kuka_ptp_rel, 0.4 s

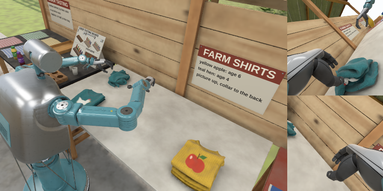R joints 114 62 -99 99 54 -31 44, 695 -287 152, 45 13 -88, 85 24 47, 36, tips 15 22 124, 21 72 125, 4 73 125. L joints 77 46 -61 80 114 -24 -45, 713 174 95, 45 -46 -76, -54 54 -64, 42, tips 15 -18 124, 21 -76 126, 4 -75 125. Torso joints 166. Base. Camera -173 -970 906, 61 52 -60, 67 -74 4

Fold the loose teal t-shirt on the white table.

R: PTP_REL {A1 -0.01, A2 -0.02, A3 -0.01, A4 -0.06, A5 0.03, A6 0.03, A7 -0.03}
L: PTP_REL {A1 -0.30, A2 -0.58, A3 0.39, A4 -0.82, A5 0.27, A6 -0.26, A7 -0.83}
L: GRIP(37.5)
L: SET_thumb({thumb_x 0.2, thumb_y -3.5, thumb_z 0.0})
L: SET_index({index_x 0.0, index_y 3.9, index_z 0.0})
L: SET_middle({middle_x 0.0, middle_y 3.9, middle_z 0.0})
